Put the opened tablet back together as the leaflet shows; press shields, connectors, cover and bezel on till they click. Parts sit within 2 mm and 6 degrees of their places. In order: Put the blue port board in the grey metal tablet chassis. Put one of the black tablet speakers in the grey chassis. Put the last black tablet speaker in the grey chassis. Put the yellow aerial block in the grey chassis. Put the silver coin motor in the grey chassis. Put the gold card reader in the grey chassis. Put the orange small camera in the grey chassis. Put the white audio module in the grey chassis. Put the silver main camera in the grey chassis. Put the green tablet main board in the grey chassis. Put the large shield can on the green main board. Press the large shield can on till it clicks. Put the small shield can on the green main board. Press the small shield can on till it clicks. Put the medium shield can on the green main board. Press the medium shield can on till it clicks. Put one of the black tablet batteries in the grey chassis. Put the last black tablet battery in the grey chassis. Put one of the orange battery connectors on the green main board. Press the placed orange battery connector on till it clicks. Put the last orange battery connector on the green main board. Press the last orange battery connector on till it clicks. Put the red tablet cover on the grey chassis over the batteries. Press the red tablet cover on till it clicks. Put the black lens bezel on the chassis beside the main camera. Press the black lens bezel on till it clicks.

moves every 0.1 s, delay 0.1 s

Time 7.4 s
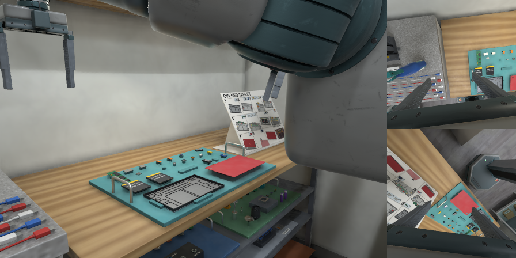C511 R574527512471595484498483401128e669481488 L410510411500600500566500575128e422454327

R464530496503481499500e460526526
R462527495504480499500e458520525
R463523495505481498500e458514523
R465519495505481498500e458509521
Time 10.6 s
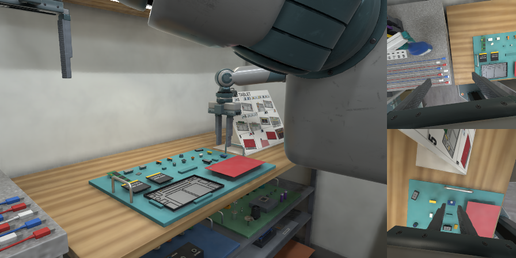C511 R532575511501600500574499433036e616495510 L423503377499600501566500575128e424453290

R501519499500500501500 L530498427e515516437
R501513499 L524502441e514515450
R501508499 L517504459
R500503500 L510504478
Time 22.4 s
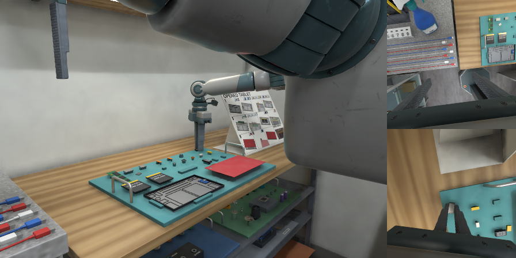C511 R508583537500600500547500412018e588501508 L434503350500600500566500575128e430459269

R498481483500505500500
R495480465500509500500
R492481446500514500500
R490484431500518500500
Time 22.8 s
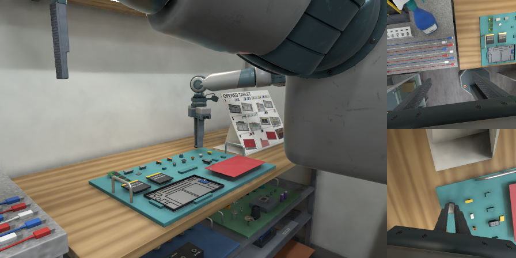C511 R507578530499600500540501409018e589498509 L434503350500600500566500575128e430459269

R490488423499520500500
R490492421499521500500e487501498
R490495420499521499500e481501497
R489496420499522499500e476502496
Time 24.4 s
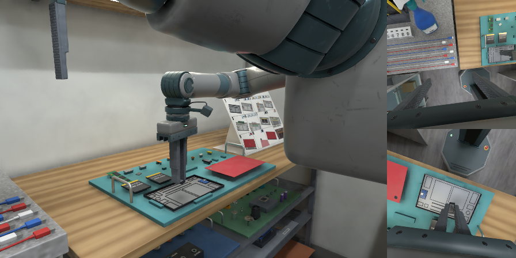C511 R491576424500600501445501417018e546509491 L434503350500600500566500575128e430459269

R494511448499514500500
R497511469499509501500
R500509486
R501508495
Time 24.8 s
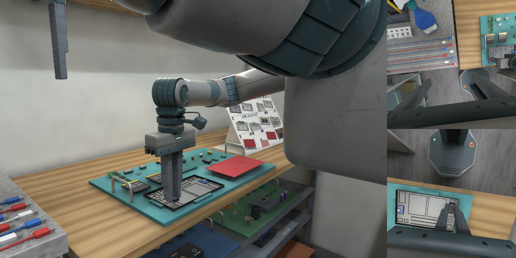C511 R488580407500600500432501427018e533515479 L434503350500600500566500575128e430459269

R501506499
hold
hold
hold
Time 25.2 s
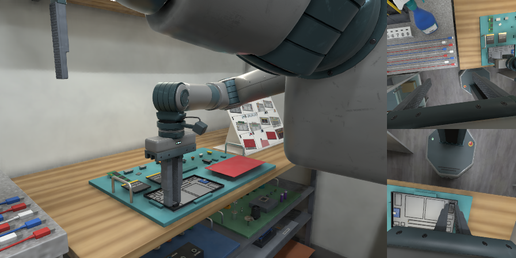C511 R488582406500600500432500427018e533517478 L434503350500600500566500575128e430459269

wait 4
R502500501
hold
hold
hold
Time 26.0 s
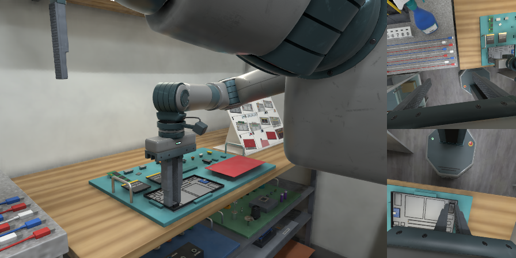C511 R488582406500600500432500427018e533517478 L434503350500600500566500575128e430459269

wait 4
R501498500
hold
R501498499501500500500
hold
hold
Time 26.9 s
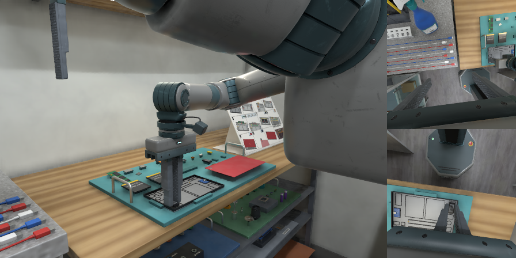C511 R488582406500600500432500427018e533517478 L434503350500600500566500575128e430459269

hold
hold
R502500500499500500500
hold
hold
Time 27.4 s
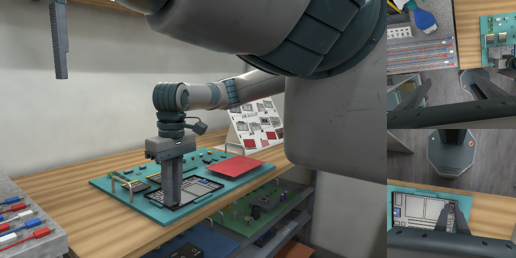C511 R488582406500600500432500427018e533517478 L434503350500600500566500575128e430459269

hold
R501499501500500500503
hold
hold
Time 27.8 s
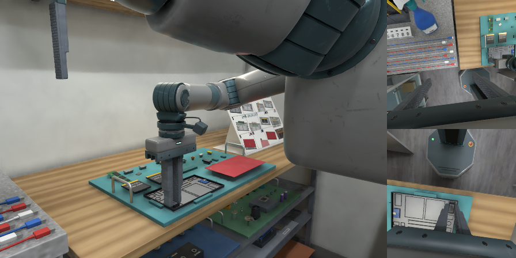C511 R488582406500600500432500427021e533517478 L434503350500600500566500575128e430459269

hold
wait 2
R502497500
R502494501
R505490511
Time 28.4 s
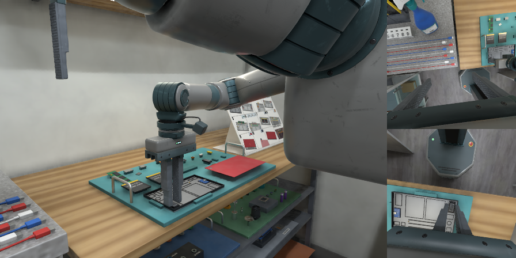C511 R489581406500600500432500427021e533517478 L434503350500600500566500575128e430459269

R508487524500500500503
R515486544
R520487560
R523489570
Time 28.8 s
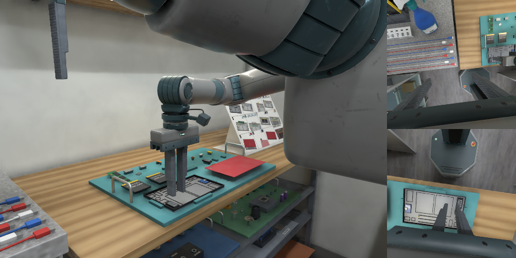C511 R492577419500600500432500427024e542513487 L434503350500600500566500575128e430459269

R524491574e559483540
R524493574e561484536
R524494575e561484531
R524496574e560486526
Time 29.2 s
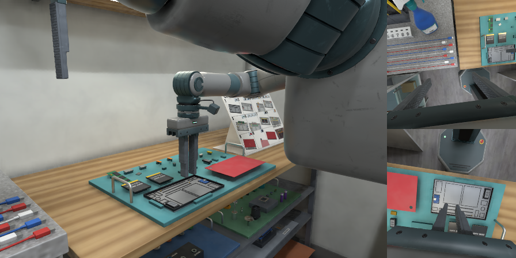C511 R499575441500600499432500427024e558509498 L434503350500600500566500575128e430459269

R524497575
R524500575
R524502575
R524506574
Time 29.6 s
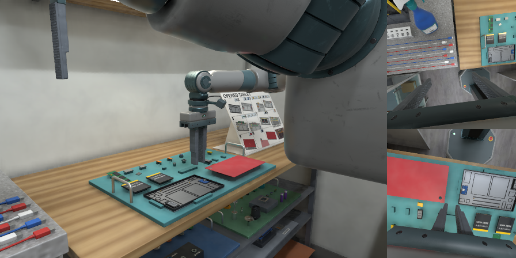C511 R506574466500600499432500427024e579504506 L434503350500600500566500575128e430459269

R523509571
R519511557
R514511540e520498502
R507507521
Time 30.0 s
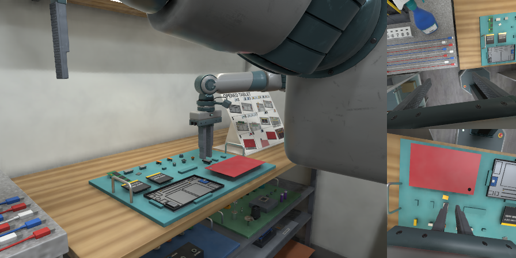C511 R514578490501600499432500427024e597503509 L434503350500600500566500575128e430459269

R503503509
hold
hold
hold
hold
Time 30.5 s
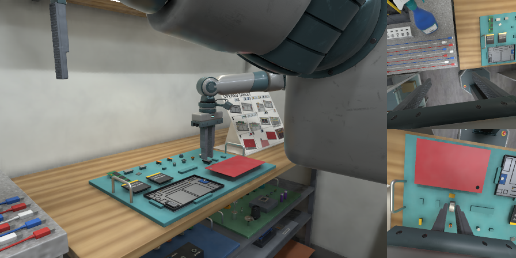C511 R515579493500600500432500427024e598503509 L434503350500600500566500575128e430459269

hold
R500499499
R500499498
hold
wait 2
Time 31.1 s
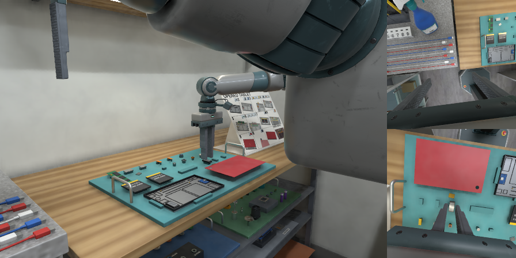C511 R514579493500600500432500427024e597503509 L434503350500600500566500575128e430459269

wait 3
R501504499
R501507499
R501508499500500501500
R500505500
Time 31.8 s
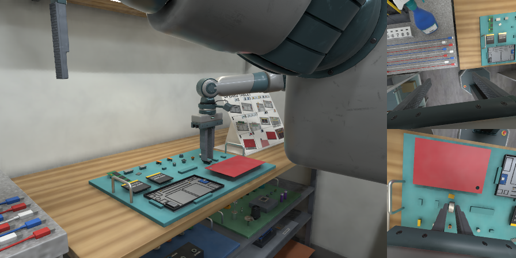C511 R514581492500600500432500427024e597504509 L434503350500600500566500575128e430459269

R501502500
R501500500
hold
hold
hold
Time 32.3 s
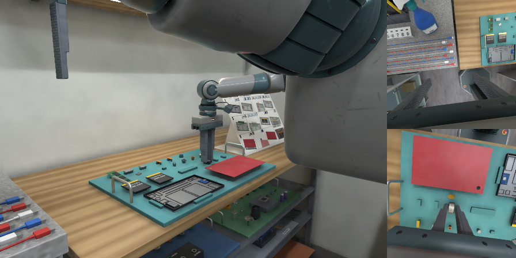C511 R514582492500600500432500427024e598504509 L434503350500600500566500575128e430459269

hold
hold
R501499500500500500493
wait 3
R501498499
R501496499
R501490495
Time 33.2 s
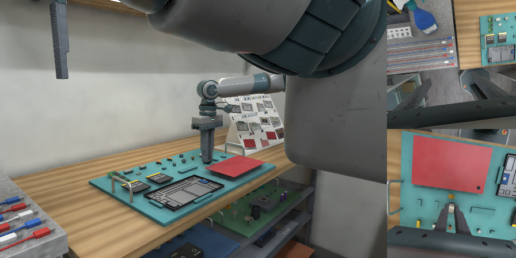C511 R515582492500600500432500427018e598504509 L434503350500600500566500575128e430459269

R501484487
R502481472
R503484454
R504488440
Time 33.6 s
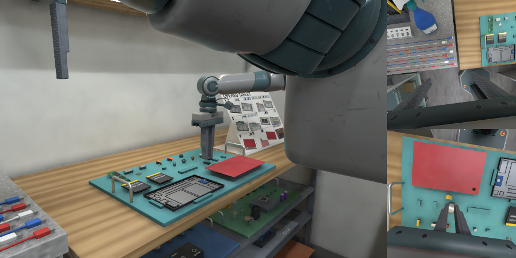C511 R515578489499600500432500427018e597503509 L434503350500600500566500575128e430459269

R504493433
R505497431
R505500430e464508493
R506503430e461511491
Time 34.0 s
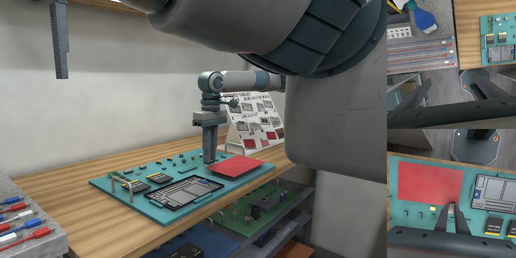C511 R516575465499600500432500427018e587505508 L434503350500600500566500575128e430459269

R505508431
R505512440
R504514456
R503512474500500500500
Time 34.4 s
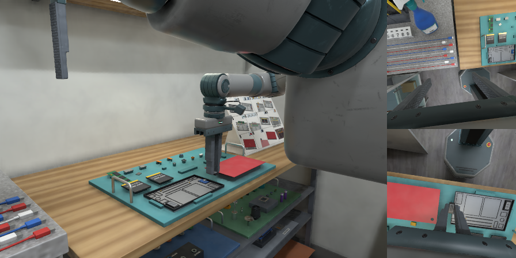C511 R517577444500600500432500427018e577509505 L434503350500600500566500575128e430459269

R502510488
R502507496
R501506499
R501504500
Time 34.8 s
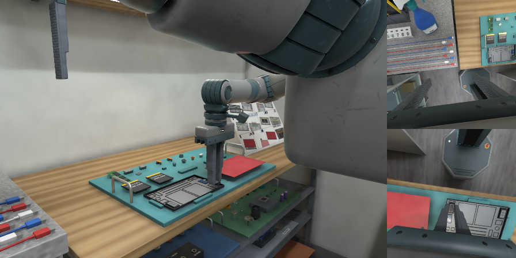C511 R517581438500600501432500427018e572513502 L434503350500600500566500575128e430459269

hold
R501500500
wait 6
R501498500
hold
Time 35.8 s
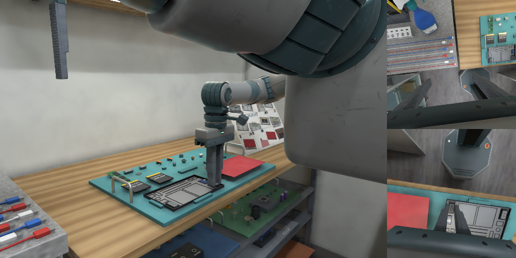C511 R517582438500600500432500427018e572514502 L434503350500600500566500575128e430459269

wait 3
R502500500
hold
hold
R501500500
hold
R501500501
hold
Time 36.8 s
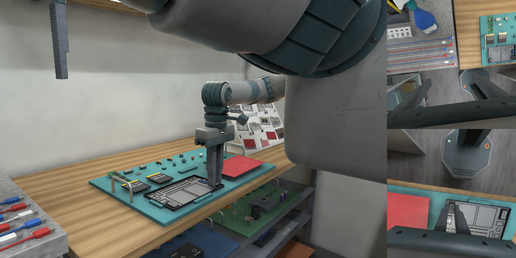C511 R517582438500600500432500427018e573514502 L434503350500600500566500575128e430459269

hold
hold
R501500500499500500503
hold
hold
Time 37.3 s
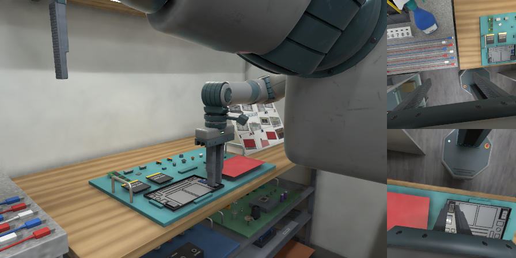C511 R517582438500600500432500427021e573514502 L434503350500600500566500575128e430459269

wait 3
R501497500
R501494502
R502488510
R502484522500500500494
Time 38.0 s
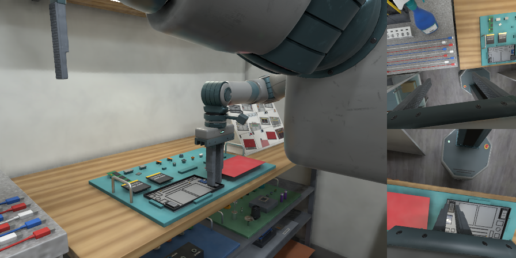C511 R517582438500600500432500427021e573514502 L434503350500600500566500575128e430459269

R503483540
R503484556
R504488567
R504492572
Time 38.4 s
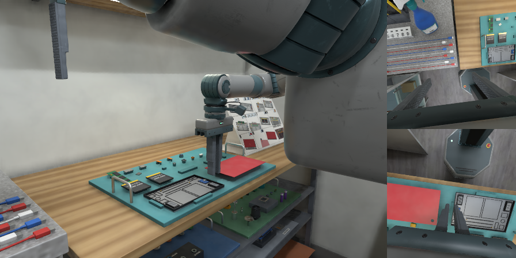C511 R518577449500600500432500427015e582508506 L434503350500600500566500575128e430459269

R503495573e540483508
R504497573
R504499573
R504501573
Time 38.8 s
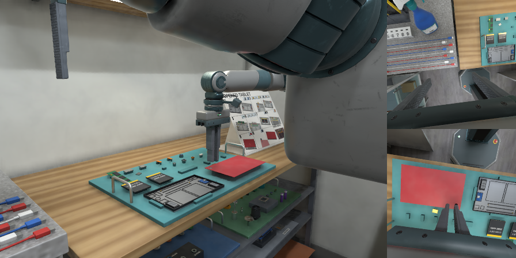C511 R519575474500600499432499427015e596502509 L434503350500600500566500575128e430459269

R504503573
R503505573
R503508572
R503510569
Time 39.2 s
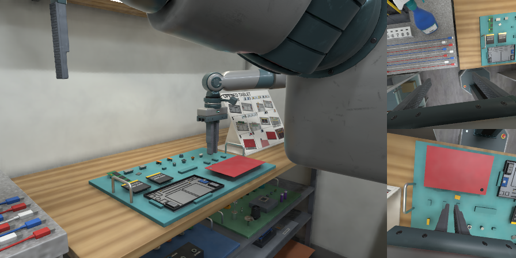C511 R520576499500600499432499427015e604501510 L434503350500600500566500575128e430459269

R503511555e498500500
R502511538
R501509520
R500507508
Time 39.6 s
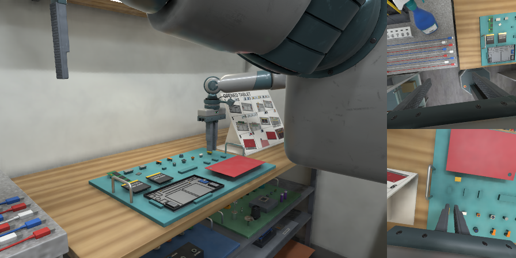C511 R520580520500600498432499427015e604501510 L434503350500600500566500575128e430459269

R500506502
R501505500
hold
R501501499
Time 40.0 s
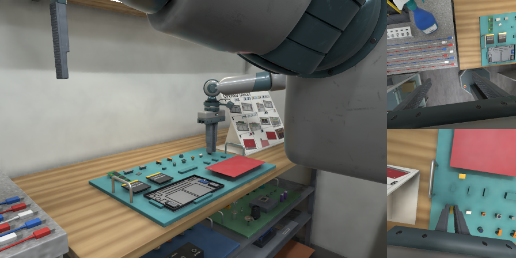C511 R520582522500600499432499427015e604502510 L434503350500600500566500575128e430459269

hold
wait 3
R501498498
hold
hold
